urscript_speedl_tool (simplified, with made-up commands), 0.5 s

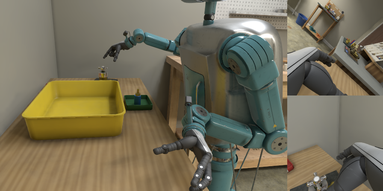R -197 233 1338, -49 76 -41, -64 0 77, 72, tips 15 -12 123, 16 105 124, 6 44 74. L 85 312 420, -78 13 -61, -62 -17 77, 96, tips 15 12 123, 21 -106 124, 4 -106 125. Base. Camera 390, 1 33 95, 100 -4 0

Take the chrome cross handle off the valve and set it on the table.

right: speedl(in_tool([0.010, -0.006, 0.120, 0.00, 0.00, 0.00]), a=5)
right: rq_move(132)
right: set_thumb([0.001, 0.033, 0.003])
right: set_index([0.000, -0.037, 0.003])
right: set_middle([0.000, 0.000, 0.000])
left: speedl(in_tool([0.000, 0.000, 0.000, 0.00, 0.00, 0.00]), a=5)
left: rq_move(0)
left: set_thumb([0.000, 0.000, 0.000])
left: set_index([0.000, 0.000, 0.000])
left: set_middle([0.000, 0.000, 0.000])
set_base([0.000, 0.000, 0.000])
